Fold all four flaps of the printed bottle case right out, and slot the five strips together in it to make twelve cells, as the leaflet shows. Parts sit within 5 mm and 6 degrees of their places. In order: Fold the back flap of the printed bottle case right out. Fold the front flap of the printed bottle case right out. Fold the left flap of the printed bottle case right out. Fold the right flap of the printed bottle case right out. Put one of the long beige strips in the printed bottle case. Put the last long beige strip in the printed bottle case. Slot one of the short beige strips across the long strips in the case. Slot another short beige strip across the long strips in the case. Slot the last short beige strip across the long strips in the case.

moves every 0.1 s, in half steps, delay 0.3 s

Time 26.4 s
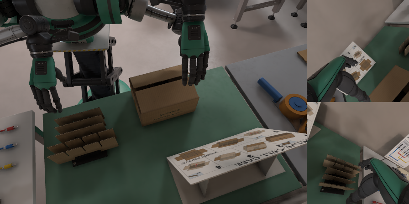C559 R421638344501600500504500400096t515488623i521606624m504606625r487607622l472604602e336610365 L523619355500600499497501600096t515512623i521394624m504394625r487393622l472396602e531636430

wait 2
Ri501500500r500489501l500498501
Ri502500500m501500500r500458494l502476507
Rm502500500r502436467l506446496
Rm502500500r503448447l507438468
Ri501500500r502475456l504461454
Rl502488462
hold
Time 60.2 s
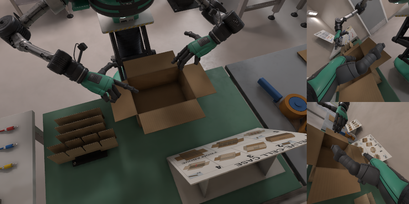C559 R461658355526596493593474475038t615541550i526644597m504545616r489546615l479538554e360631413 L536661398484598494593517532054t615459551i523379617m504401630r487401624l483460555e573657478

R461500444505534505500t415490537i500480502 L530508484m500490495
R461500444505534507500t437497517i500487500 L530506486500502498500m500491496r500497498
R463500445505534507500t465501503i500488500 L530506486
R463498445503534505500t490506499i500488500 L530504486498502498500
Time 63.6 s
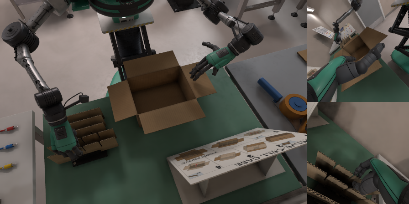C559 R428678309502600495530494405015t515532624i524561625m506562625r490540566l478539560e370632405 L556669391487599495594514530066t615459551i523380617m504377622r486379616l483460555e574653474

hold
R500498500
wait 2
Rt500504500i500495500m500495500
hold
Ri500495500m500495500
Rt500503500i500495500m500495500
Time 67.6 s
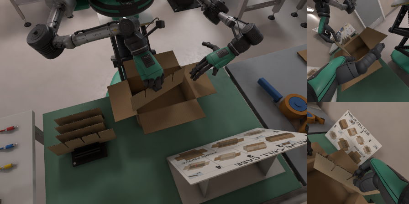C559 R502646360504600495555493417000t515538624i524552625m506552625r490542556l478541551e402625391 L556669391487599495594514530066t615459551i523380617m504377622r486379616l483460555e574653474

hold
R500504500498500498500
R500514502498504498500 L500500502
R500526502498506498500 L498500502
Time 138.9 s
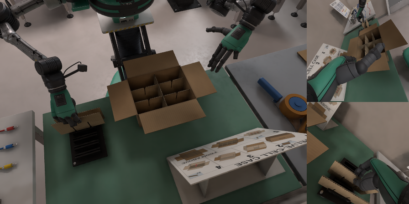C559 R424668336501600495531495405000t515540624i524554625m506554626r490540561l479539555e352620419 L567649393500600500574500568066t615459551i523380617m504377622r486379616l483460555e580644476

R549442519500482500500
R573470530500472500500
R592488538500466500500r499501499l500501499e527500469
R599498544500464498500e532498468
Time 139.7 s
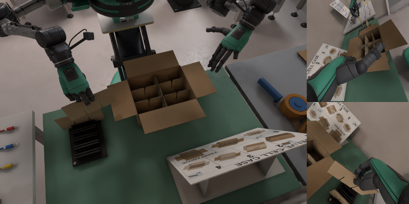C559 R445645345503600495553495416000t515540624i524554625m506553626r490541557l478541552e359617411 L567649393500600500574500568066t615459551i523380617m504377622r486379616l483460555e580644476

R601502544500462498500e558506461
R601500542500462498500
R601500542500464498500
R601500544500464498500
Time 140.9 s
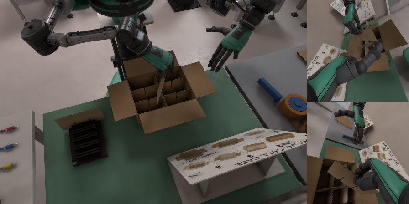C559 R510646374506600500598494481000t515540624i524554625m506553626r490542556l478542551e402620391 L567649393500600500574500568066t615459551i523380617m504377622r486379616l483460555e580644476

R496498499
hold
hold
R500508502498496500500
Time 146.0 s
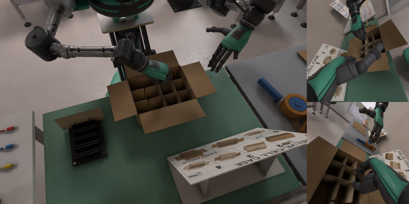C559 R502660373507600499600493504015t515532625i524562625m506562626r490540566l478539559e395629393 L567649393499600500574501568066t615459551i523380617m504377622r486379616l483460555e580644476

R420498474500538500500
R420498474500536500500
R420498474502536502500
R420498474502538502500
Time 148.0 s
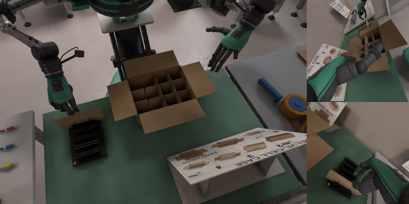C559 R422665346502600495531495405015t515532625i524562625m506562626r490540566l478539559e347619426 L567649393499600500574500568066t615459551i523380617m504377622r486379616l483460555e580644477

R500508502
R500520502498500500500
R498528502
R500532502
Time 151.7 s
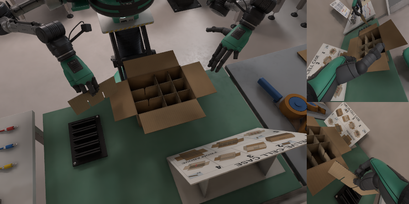C559 R446645354504600495567494426000t515540625i524554625m506553626r490543556l478542551e355618415 L567649393500600500574500568066t615459551i523380617m504377622r486379616l483460555e580644476

R573500524498464500500
R575500524498464498500
R573500524500464498500
R573500524500464498500
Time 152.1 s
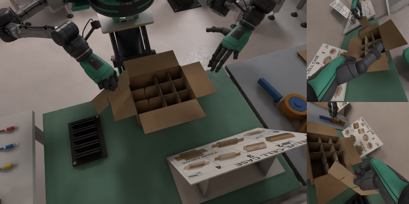C559 R461645359505600497584494446000t515540625i524554625m506553626r490543556l478542551e363620407 L567649393500600500574500568066t615459551i523380617m504377622r486379616l483460555e580644476

R573500524500464498500
R573500524500464498500
R569502523500466500500
R544500516498478500500e538498486
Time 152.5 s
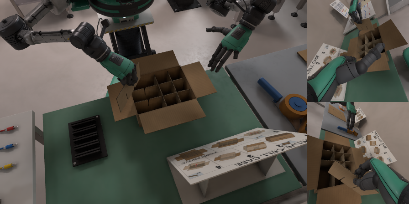C559 R477645364507600498595493471000t515540625i524554625m506553626r490543556l478542551e375622400 L567649393500600500574500568066t615459551i523380617m504377622r486379616l483460555e580644476

hold
hold
hold
hold
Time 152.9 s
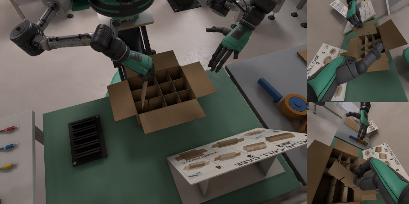C559 R491646369507600500600493493000t515540625i524554625m506553626r490543556l478542551e387623394 L568649393500600500574500568066t615459551i523380617m504377622r486379616l483460555e580644476

hold
R502506502502496500500
R501514504502490502500
R499524504502490502500
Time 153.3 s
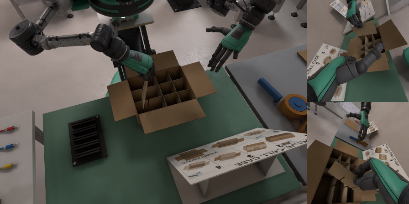C559 R491646369507600499600493494000t515540625i524554625m506553626r490543556l478542551e386623395 L567649393500600500574500568066t615459551i523380617m504377622r486379616l483460555e580644477

R500528502500492500500
R500520500500482500500
R500508500500472500500
R500504500500466500500
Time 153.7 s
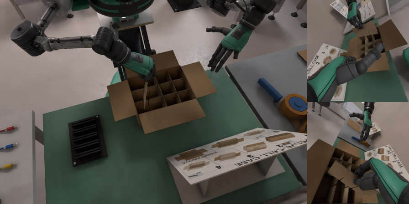C559 R491648369506600500600494499000t515540625i524554625m506553626r490543556l478542551e387624394 L567649393499600500574500568066t615459551i523380617m504377622r486379616l483460555e580644477

R500504500500466500500
R498504500500470500500
R498506500502476500500
R498514500502486500500
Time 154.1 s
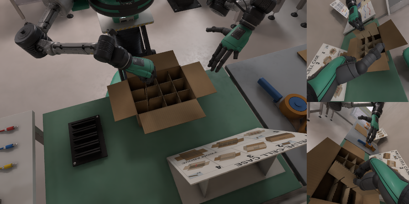C559 R491652369506600501598494516000t515540625i524554625m506553626r490543556l478542551e390627394 L567649393500600500574500568066t615459551i523380617m504377622r486379616l483460555e580644477

R500522500500494500500
R500536502
R500550502e493514505
R500558502
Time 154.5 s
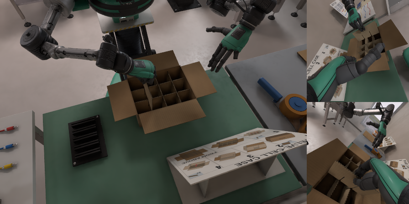C559 R491653369506600503594493533000t515540625i524554625m506553626r490543556l478542551e394628393 L567649393500600500574500568066t615459551i523380617m504377622r486379616l483460555e580644477

R500560500
R500562502
R500558502
R500548500
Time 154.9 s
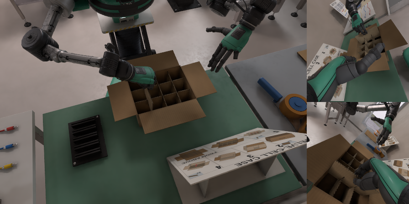C559 R491663369506600503594493534000t515540625i524554625m506553626r490543556l478542551e393631394 L567649393499600500574500568066t615459551i523380617m504377622r486379616l483460555e580644476

R500536502
R500520502
hold
hold
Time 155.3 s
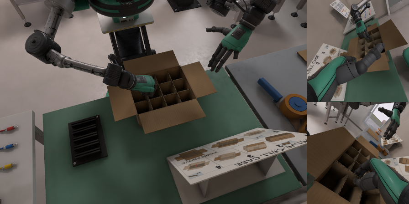C559 R491675369506600503594493534000t515540625i524554625m506553626r490543556l478542551e393637396 L567649393500600500574500568066t615459551i523380617m504377622r486379616l483460555e580644476

Rt500509497i499496498m500495497
Rt500503499i500499499m500498499
Rt500499500i500501500m500501500
Rt500499500i500501500m500501500
Rt500498500i500502500m500502500
Rt500498500i500503500m500503500
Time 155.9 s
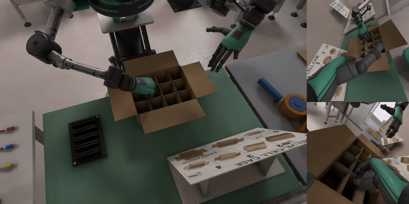C559 R491678370506600503594493534000t515539625i524555625m506554626r490543556l478542551e392638396 L567649393500600500574500568066t615459551i523380617m504377622r486379616l483460555e580644476

Rt500494500i500506500m500506500r500499501l500499501
Rt500491499i500508500m500509499r500499502
Ri500506500r500498506l501498505
Rt500496500m500504500r500499504l501499504
Rr500497505l501498504
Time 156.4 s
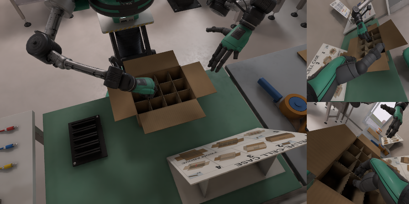C559 R491678370506600503594493534009t515535625i524560625m506559626r490542556l478541551e392638396 L567649393499600500574500568066t615459551i523380617m504377622r486379616l483460555e580644476

Rr500498503l501498503
R500496500r500499503l501499503
R500488500
R500474500r500500502
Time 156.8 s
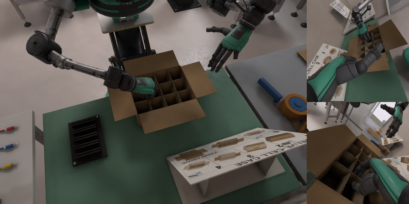C559 R491678370506600503594493534020t515529625i524564625m506564625r490540562l479539556e392638396 L567649393499600500574500568066t615459551i523380617m504377622r486379616l483460555e580644476

R500450500r500500502l500501501
R496428499r500501501e496468491
R484426501500504500500r500501501e483464494
R465436503500510500500l500500501
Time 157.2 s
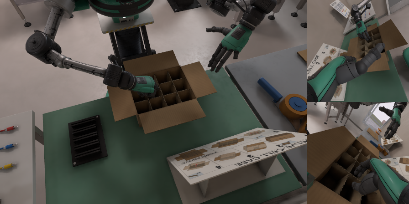C559 R491675369506600503594493534020t515529625i524564625m506564626r490539564l479538558e392637396 L567649393499600500574500568066t615459551i523380617m504377622r486379616l483460555e580644476

R439450507500518500500
R416462510500524500500
R403470512502528500500
R401472511502528500500
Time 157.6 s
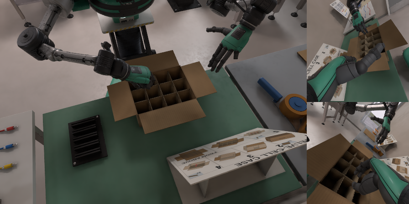C559 R486660370506600502595493529020t515529625i524564625m506564626r490540566l479539560e389631395 L568649393499600500574501568066t615459551i523380617m504377622r486379616l483460555e580644476

R403472512502528500500
R410474511502526502500
R443484506502516502500
R479496502
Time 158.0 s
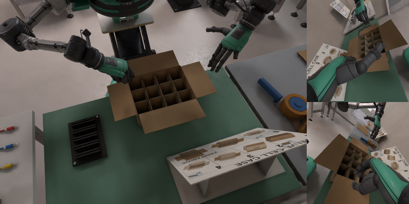C559 R465653372507600501599493509020t515529625i524564625m506564626r490540566l479539560e369627404 L567649393499600500574501568066t615459551i523380617m504377622r486379616l483460555e580644476

hold
hold
hold
hold
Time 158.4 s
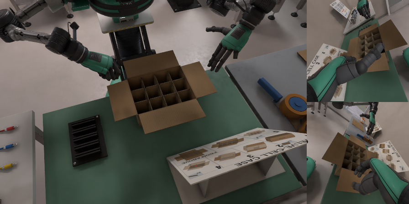C559 R455651373506600501600494499020t515529625i524564625m506564626r490540566l479539560e358624412 L567649393499600500574500568066t615459551i523380617m504377622r486379616l483460555e580644477

hold
hold
hold
hold
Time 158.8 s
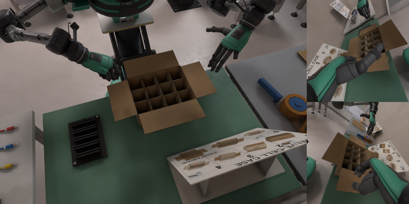C559 R455651373506600501600494500020t515529625i524564625m506564626r490540566l479539560e359624412 L567649393500600500574500568066t615459551i523380617m504377622r486379616l483460555e580644476

hold
hold
hold
hold
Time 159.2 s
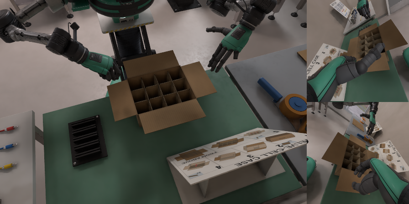C559 R456651373506600501600494500020t515529625i524564625m506564626r490540566l479539560e359624412 L567649393499600500574500568066t615459551i523380617m504377622r486379616l483460555e580644476

hold
hold
hold
hold
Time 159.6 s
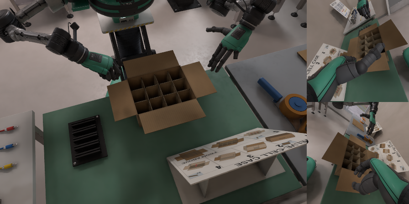C559 R455651373506600501600494500020t515529625i524564625m506564626r490540566l479539560e359624412 L567649393500600500574500568066t615459551i523380617m504377622r486379616l483460555e580644476

done
